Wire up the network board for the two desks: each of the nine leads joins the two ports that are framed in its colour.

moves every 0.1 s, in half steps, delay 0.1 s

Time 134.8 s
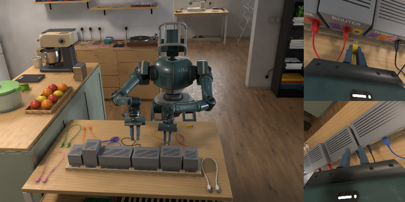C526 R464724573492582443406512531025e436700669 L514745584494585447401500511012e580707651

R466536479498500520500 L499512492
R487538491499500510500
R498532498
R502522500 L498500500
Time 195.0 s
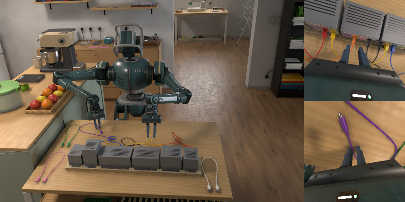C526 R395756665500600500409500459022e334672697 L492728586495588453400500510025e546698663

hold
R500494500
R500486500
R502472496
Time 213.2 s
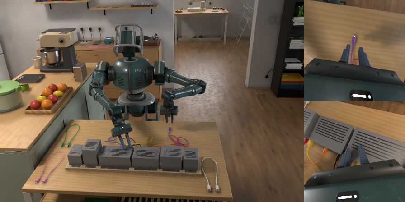C526 R458731569530577444413498451025e402682663 L521740649506597525598500479025e573693685

hold
hold
L499504492
hold
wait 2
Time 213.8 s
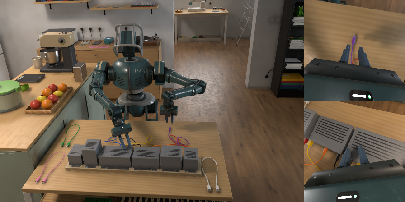C526 R458731569530577444413498451025e402682663 L521740649506597525598500479025e573693685

L500516496502496500500
L498528500502494502500
L499548506502492502500
L501560510500492500500
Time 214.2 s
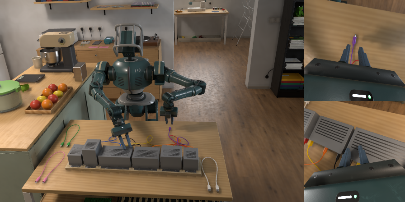C526 R458731569530577444413498451025e402682663 L521745650504597526599500483025e574695686

L501560510
L501552508
L500538504
L500524502
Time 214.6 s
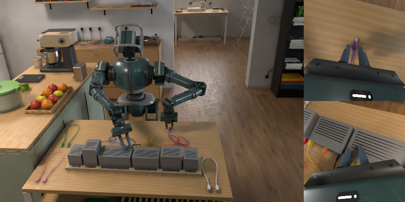C526 R458731569530577444413498451025e402682663 L521755652504597525599500485025e575698688

L500512498
hold
hold
L502504496502500500475
hold
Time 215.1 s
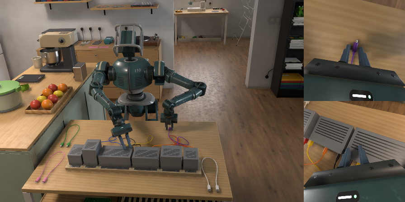C526 R458731569530577444413498451025e402682663 L521756653504597525599500485025e575698688

hold
hold
hold
hold
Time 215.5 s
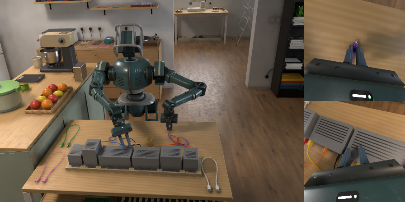C526 R458731569530577444413498451025e402682663 L521756653504597526599500485011e575698688

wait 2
L500496494
L499486492
L499470492e502486498
L499458490e502480496
L499448484500494500500e499478492
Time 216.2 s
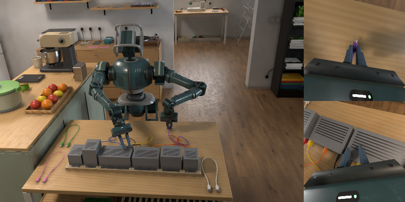C526 R458731569530577444413498451025e402682663 L521751652504597525599500485011e575696688

L496446478498486498500
L491456469496470494500
L489470459493454491500
L486486447489434487500
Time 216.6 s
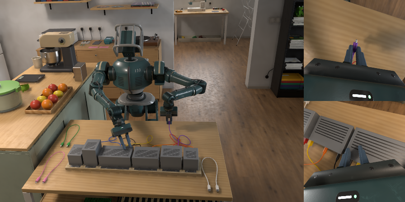C526 R458731569530577444413498451025e402682663 L520741648503597523600497501011e573693684

L481498439485420487500
L479504436485412487500
L480504433485410489500
L480504433485410491500
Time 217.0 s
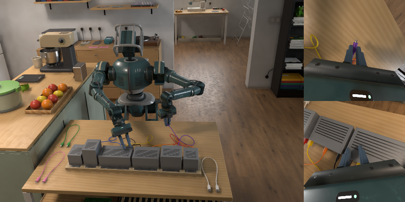C526 R458731569530577444413498451025e402682663 L516739636501599514582491557011e568694679

L481504435485410493500e478500478
L479504436486410497500e478496478
L480504433486410499500
L480504433486410501500
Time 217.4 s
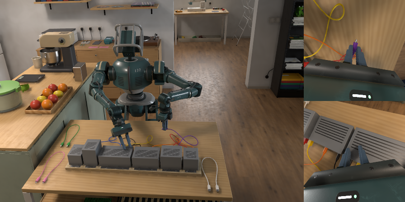C526 R458731569530577444413498451025e402682663 L512739623500600503529497596011e563694673

L481504435486410503500
L481504435487408507500
L481504435487408509500
L479504436487410511500
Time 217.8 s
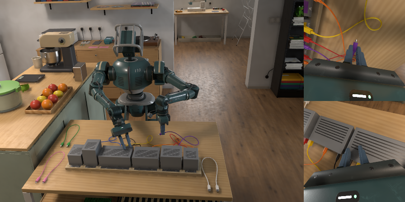C526 R458731569530577444413498451025e402682663 L508739610499600492463507593011e557695669

L479504436487410515500
L481502435487412517500e472500482
L483504435490414519500
L483512437491424517500
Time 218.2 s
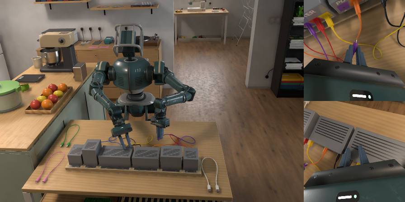C526 R458731569530577444413498451025e402682663 L503739597497598481414507550011e550696665

L485524441493438515500
L488530449495460510500
L493532458497478506500
L498530470
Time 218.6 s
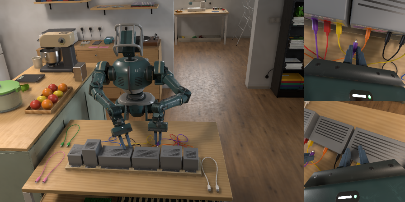C526 R458731569530577444413498451025e402682663 L500743586497597475401500513011e543699661

L499522482
L499514490500500500500
hold
L500508494
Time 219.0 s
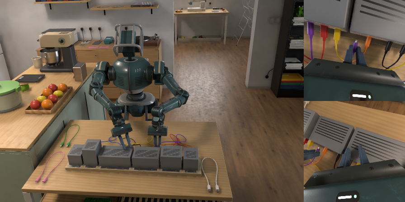C526 R458731569530577444413498451025e402682663 L500746584497597474401500510011e541700661

hold
hold
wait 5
L499506488
L496506480502498500500
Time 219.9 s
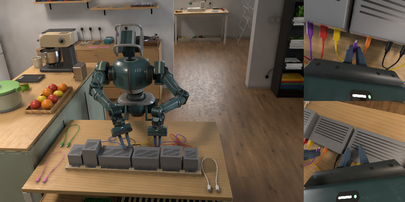C526 R458731569530577444413498451025e402682663 L500746583497597474401500511011e540700661

L496504476
L498504478
L498506478
L498506478
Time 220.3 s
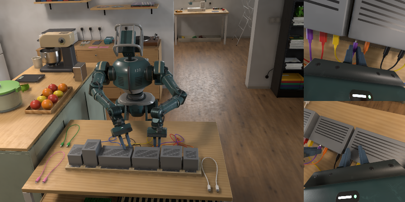C526 R458731569530577444413498451025e402682663 L499746580497597475400500510011e536698659

L500506472
R500540502508500499500 L499506466
L502506474
hold
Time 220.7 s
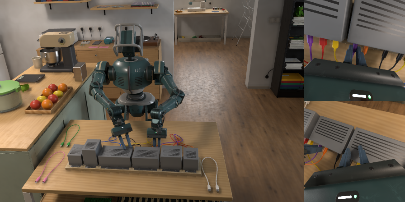C526 R458731569530577443413498451025e402682663 L499746578497597477401500510011e532697657

hold
L501508488
L500508496494500500511
L500508498496500500500
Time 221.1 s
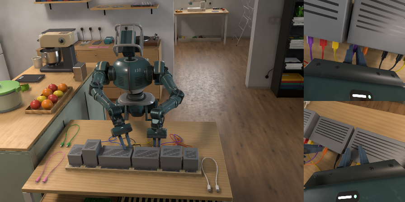C526 R458731569530577444413498451025e402682663 L499746578497597475401500510012e534698658

hold
hold
hold
R500532502 L500498498
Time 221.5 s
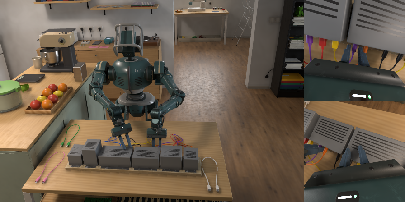C526 R458731569530577444413498451025e402682663 L499746578497597475401500510022e535698658

R498522502 L500486500500500500503
R498500504 L502464504
R495476508 L503446510
R483452515506502500500 L501434516
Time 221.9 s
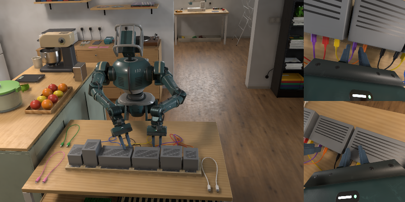C526 R457729570530579446413499451025e400681663 L499739579497597475401500510025e537696658

R468442525508504499500e452452504 L499434516
R441460541514510501500e427446510 L501452512
R414480555518514502500e405452516 L503472508
R391494569524516502500e392462525
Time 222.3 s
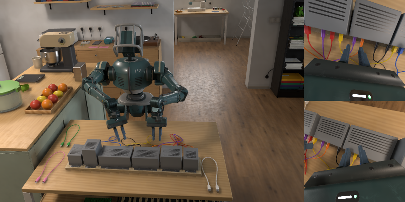C526 R446721578525583451409503458025e386670665 L500728582497597475401500510025e539692659

R380502576528518502500e390472533 Le502490498
R374508579528520502500e395480539 L498502500
R372510577528520504500e405486542 L500500500
R371516567529520506500e419492543
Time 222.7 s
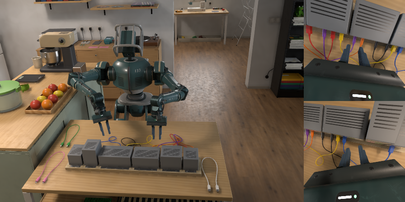C526 R419722594518592465404508472025e363665673 L499728582497597475401500510025e539690659

R370524555529520506500e433500540
R365532541527522508500e445508535
R362540530525522508500e458514526
R359544524525522510500e467520519
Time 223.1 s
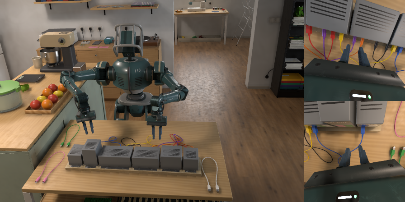C526 R391728603510598481401508489025e351666680 L500728582497597475401500510025e539690659

R361544520525522510500e477522514
R373540519523520508500e487518507
R393534515519518508500
R425524510513512507500
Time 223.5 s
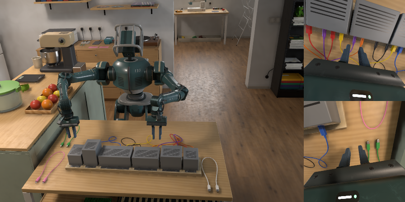C526 R364736607502600496400502505025e347671682 L500728582497597475401500510025e539690659

R454516508508508503500
R478506504504504502500
R492502501
hold
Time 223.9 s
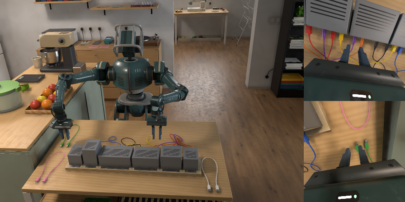C526 R358738608500600500400500509025e347672682 L500728582497597475401500510025e539690659

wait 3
L498498502
L498496504
hold
hold
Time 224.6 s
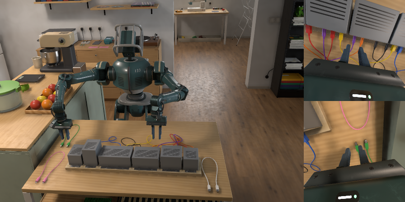C526 R358738608500600500400500509025e347672682 L499727582497597474401500510025e540690659

hold
R498512500500498500500
R494526500500494500500
R492544501500494500500
R494558502500496500500
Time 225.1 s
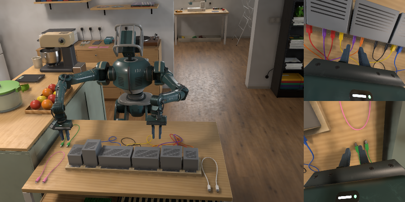C526 R357742608500600500400500506025e347675682 L499727582497597475401500510025e540690659

R496560502
R498552500
R500536500
R500522500
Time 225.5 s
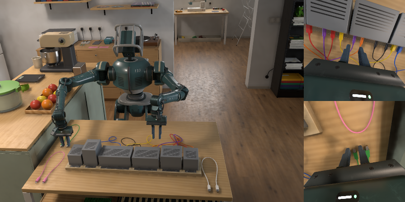C526 R356753608500600500400500505025e348681681 L499727582497597475401500510025e540690659

R500510500
hold
R500502500500498500475 L500500500
hold
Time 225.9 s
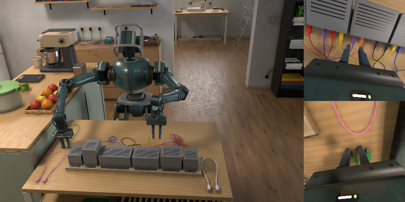C526 R356755608500600500400500505025e348681681 L499727582497597475401500510025e540690659

R502502500500500500500
hold
hold
hold
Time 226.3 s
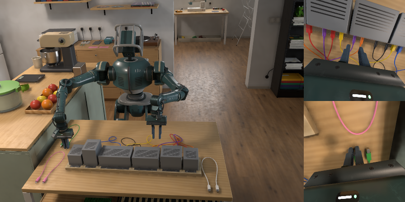C526 R356755608500600500400500505007e348681681 L499727582497597475401500510025e540690659

hold
hold
R500494500e502488500 L486498505500500502500
R500484500e500486500 L471496514499500508503
R500466500e496480504 L442494529497500516500
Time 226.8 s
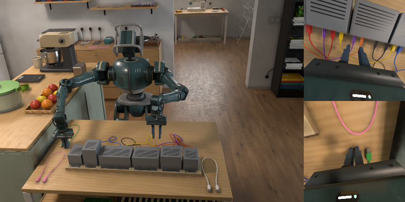C526 R356754608500600500400500505007e348680680 L497727583496597474401498510026e540691659

R504454500500500498500 L419492541496500522500
R520444500499502490500 L394488551492502529500
R542440500496506480500 L378486558493502535500
R574440502493510464500 L373484563493502537500
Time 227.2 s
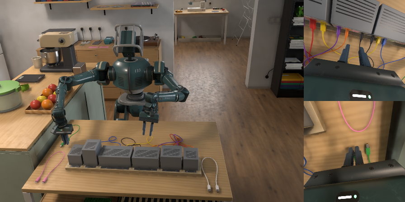C526 R359744608505600499400505506007e346675683 L479725592479593470402481511028e540697660

R605444503490514451500 L371482563493500537500
R625448506489516441500e472508524 L371482563493500537500
R633448505491516437500e476512524 L373482563493502537500
R623452504493516438500e480520520 L375482563495504537500e466532499
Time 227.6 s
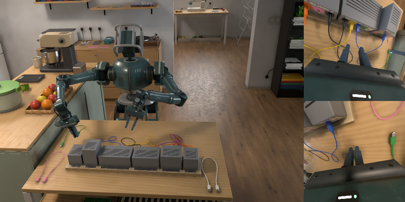C526 R382733609539591490410541514007e341676688 L451721605455582465411457513028e535704660

R605460503494514448500e485524515 L375482561495504537500e458534500
R572472502495508462500e491520511 L380486556495502535500e450534500
R544482502498504476500 L388492549497502530500
R520492500499502488500 L408498532498502522500
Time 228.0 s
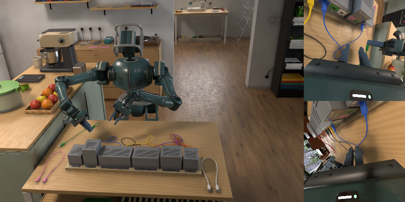C526 R402725610566573483429568518007e338680690 L425718618435567463425436516028e524711660

L431506516497502516500
L460510503
R500500500 L480508498
L494504497
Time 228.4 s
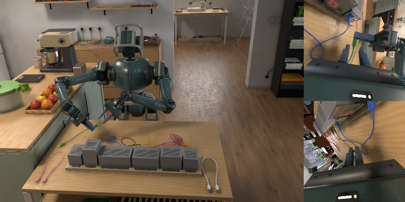C526 R404725610568571482432571518007e338680690 L412719620429560463431429518028e518714660

L498504498
hold
hold
hold
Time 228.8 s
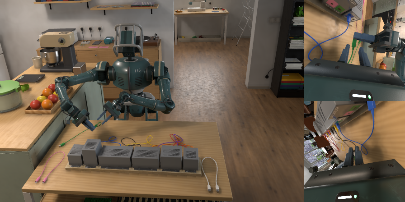C526 R404725610568571482432571518007e338680690 L411720620429560463431429518028e517715660

L492508495
L481518490502500500500
L469530485
L464534483502502500500
L471528486
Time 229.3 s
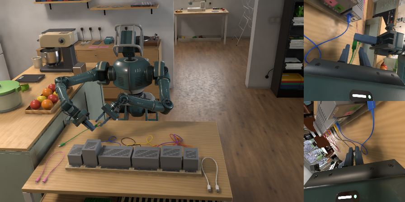C526 R404725610568571482431571518007e338680690 L407724618429560464431429517028e512716661

L481516492
L490506495
hold
hold
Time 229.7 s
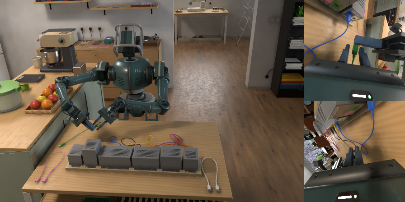C526 R404725610568571482431571518007e338680690 L403727616429561464431429517028e509716661

L500500502500500500472
hold
L500500500
hold
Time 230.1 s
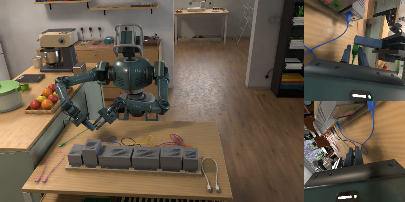C526 R404725610568571482431571518007e338680690 L403727616429560464431429518014e509716661

hold
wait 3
R500498500500500500518
hold
hold
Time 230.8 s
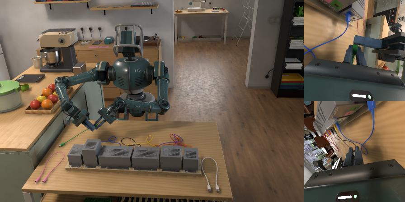C526 R404725610568571482432571518012e338680690 L403727616429561464431429517012e509716661

hold
hold
hold
R498500500
R494496499
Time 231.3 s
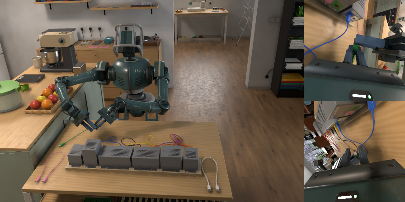C526 R404725610568571482432571518025e338680690 L403727616429561464431429517012e509716661

R486488495 L506502498500498496500
R477480490 L517506489497498490500
R472478482496500502500 L538516475494494476500
R470480474493500509500 L563526461491490459500
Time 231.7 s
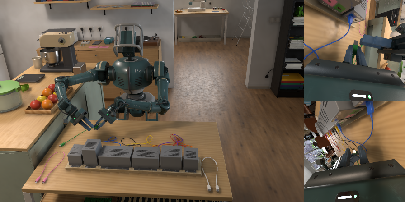C526 R399721608568571481431570517025e338679690 L407729614435565462425436517012e510714660

R469486460482500522500 L586534449487488445500e510450479
R471498444471498535500 L601538439487488435500e506444479
R476508430462498547500 L603540435487486435500e495452484
R477514422455496558500 L589542436489488441500e483464489
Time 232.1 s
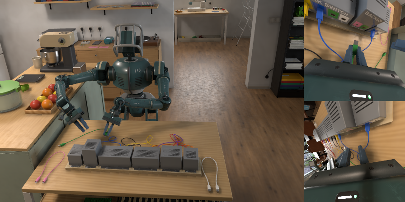C526 R393720597550580467416554504025e342675687 L427737601472582450404476514012e511704656

R477516420455496562500 L566544446494492454500
R479518421461496563500e545468466 L539542457496496472500
R482522433468498555500e545474466 L517534468497498486500
R488528451475498542500e536488475 L504524480
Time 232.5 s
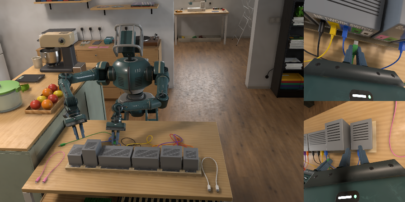C526 R389723581516582445401513491025e350669680 L437745592494584447401500511012e507702656

R492538471484498525500e523506482 L499514490
R495540486493500513500e511512491 L500506496
R498534496e507512491
R500524500 L500500500
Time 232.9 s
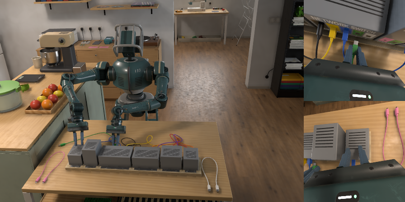C526 R387731576506579439401500490025e354671677 L437747591494584447401500511012e506702656

R500512500
R500512502
L498502498
hold
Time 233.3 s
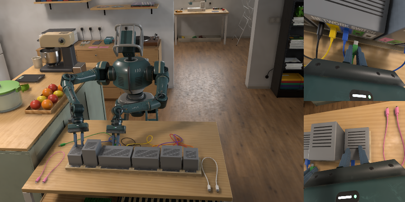C526 R387731576506578438401499490025e354671677 L437747591494584447401500511012e506702656

hold
R500518502 L497502488500498500500
R500524502 L496504478
R500532502 L496504476500498500500
